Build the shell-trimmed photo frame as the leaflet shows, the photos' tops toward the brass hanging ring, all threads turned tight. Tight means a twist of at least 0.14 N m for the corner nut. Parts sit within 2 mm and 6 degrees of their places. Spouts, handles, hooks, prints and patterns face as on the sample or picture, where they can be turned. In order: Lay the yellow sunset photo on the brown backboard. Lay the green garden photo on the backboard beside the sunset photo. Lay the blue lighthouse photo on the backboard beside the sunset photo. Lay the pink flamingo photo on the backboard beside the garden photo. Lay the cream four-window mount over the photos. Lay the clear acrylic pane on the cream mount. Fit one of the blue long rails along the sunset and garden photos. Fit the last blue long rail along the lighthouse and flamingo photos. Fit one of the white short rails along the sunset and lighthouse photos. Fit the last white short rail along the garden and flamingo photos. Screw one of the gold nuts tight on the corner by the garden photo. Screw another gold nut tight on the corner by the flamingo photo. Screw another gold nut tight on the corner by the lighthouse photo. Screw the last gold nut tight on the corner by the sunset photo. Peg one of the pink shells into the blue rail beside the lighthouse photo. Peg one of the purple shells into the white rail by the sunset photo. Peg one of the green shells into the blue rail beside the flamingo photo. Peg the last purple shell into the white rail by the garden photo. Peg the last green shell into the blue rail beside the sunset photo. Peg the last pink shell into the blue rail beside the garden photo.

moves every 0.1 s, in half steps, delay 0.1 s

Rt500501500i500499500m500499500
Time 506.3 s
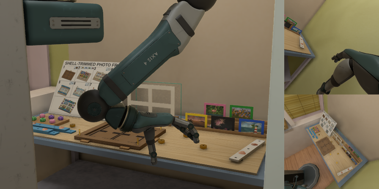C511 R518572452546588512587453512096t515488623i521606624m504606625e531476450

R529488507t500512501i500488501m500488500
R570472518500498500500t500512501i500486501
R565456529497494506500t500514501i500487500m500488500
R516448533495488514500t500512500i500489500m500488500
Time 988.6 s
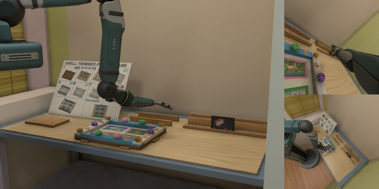C511 R507589577535593513585463537027t560601575i526640600m504648608e468462557

Rt488473513i491430527m500414505
Rt477461507i495425514m502408469
Rt468459495i500444500m503441453
Rt477471492i501474496
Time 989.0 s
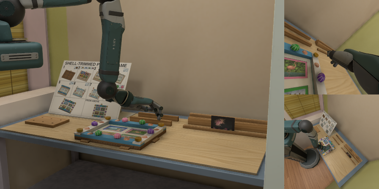C511 R506589577535593513585463537000t541569588i516565628m505552599e468462557

hold
Rm500499494
Rt497498499
R499508499t498498500
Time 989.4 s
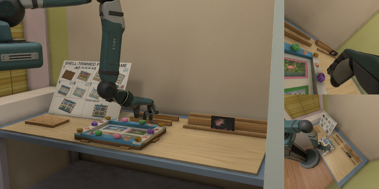C511 R506589577535593513585463537000t524546581i517549625m506544577e468462557

R496514499
R496518499t499500500
R496518499t499500500i500502501
R497512497i500502501
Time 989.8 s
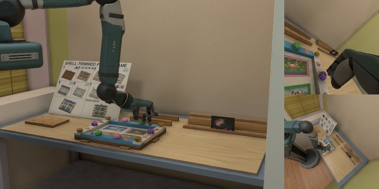C511 R506591577535593513585463537000t522544581i517546624m506543575e468465557

R499504499
hold
hold
R500506500
R501510499
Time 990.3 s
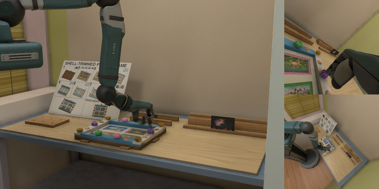C511 R506593577535593513585463537000t521544580i517548625m506543575e468466557

R501514499
R503514500
R500518500
R500524500i500499500
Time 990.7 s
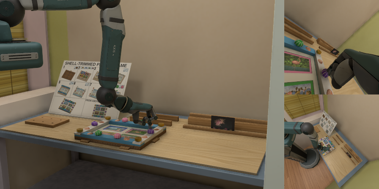C511 R506594577536592513585462537000t521544580i517549625m506543575e469469557

R501526499
R501530499i500498499
hold
R500530497i499500500
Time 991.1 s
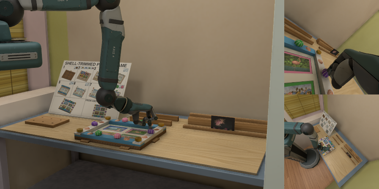C511 R506595577537592514584460537000t521544580i517548624m506543575e469470558

R500530497i499501500
hold
hold
R500530497
